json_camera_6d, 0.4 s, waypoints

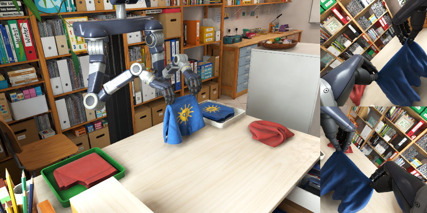R 56 -27 1262, 34 92 21, 80 -17 -57, 0, tips 15 38 125, 21 53 127, 3 53 126, -13 47 121, -28 49 109. L 181 -74 1361, 17 98 6, -33 -1 94, 0, tips 15 -41 125, 22 -56 127, 4 -50 126, -13 -47 122, -28 -49 109. Base. Camera 717, -5 -92 -38
{"right": {"position": [0.056, -0.027, 1.262], "rotation": [0.488, -0.362, 0.794, 0.802, -0.173, -0.572], "gripper": 0.000, "thumb": [0.015, 0.038, 0.125], "index": [0.021, 0.053, 0.127], "middle": [0.003, 0.053, 0.126], "ring": [-0.013, 0.047, 0.121], "little": [-0.028, 0.049, 0.109]}, "left": {"position": [0.181, -0.074, 1.361], "rotation": [-0.930, 0.177, -0.321, -0.327, -0.005, 0.945], "gripper": 0.000, "thumb": [0.015, -0.041, 0.125], "index": [0.022, -0.056, 0.127], "middle": [0.004, -0.050, 0.126], "ring": [-0.013, -0.047, 0.122], "little": [-0.028, -0.049, 0.109]}, "base": [0.000, 0.000, 0.000]}

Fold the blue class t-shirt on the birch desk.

{"right": {"position": [0.067, -0.049, 1.232], "rotation": [0.497, -0.354, 0.792, 0.798, -0.171, -0.577], "gripper": 0.000, "thumb": [0.020, 0.074, 0.107], "index": [0.019, 0.031, 0.116], "middle": [0.005, 0.042, 0.121], "ring": [-0.013, 0.047, 0.121], "little": [-0.028, 0.049, 0.109]}, "left": {"position": [0.194, -0.096, 1.336], "rotation": [-0.927, 0.185, -0.327, -0.333, 0.001, 0.943], "gripper": 0.000, "thumb": [0.019, -0.075, 0.107], "index": [0.019, -0.034, 0.117], "middle": [0.004, -0.040, 0.120], "ring": [-0.013, -0.047, 0.122], "little": [-0.028, -0.049, 0.109]}, "base": [0.000, 0.000, 0.000]}
